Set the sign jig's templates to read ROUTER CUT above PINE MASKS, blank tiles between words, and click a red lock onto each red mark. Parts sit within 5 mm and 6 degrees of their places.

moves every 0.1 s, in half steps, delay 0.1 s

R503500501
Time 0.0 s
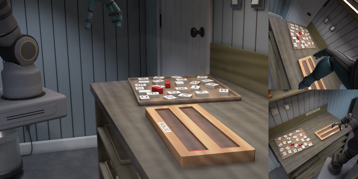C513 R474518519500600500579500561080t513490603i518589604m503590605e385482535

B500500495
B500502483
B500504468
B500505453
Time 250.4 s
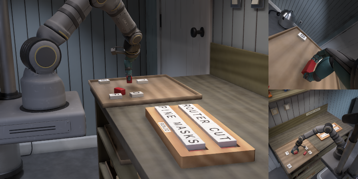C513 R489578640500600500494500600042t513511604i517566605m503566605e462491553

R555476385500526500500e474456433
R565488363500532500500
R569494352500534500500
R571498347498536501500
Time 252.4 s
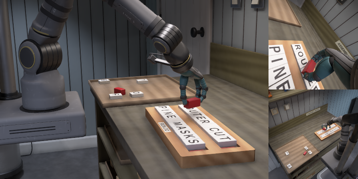C513 R539574510500600500583500555042t513511604i518566605m503566605e457485509

R539502339499536498500
R538506338499536498500
R537512340499536498500
R533516351498534501500
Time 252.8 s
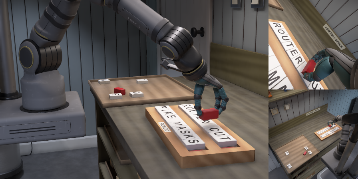C513 R546574481500600501594500535042t513511604i518566605m503566605e462493501

R530516368498530501500
R523514401497522499500
R514510434499514498500
R507506468
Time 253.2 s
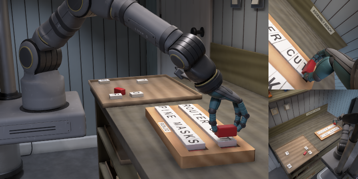C513 R551577459500600500598500519042t513511604i518566605m503566605e467502494

hold
hold
hold
hold
hold
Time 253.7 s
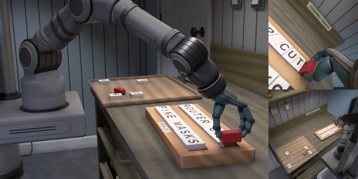C513 R551578457500600500598500518042t513511604i518566605m503566605e468503493

hold
R502500504
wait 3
R499508503
R497514503500498500500
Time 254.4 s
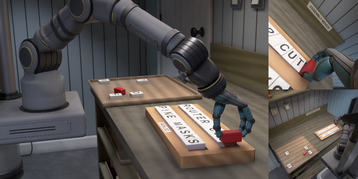C513 R551578457500600500598500518042t513511604i518566605m503566605e468503493

R496518506
R499516507
R498514505
R499512503
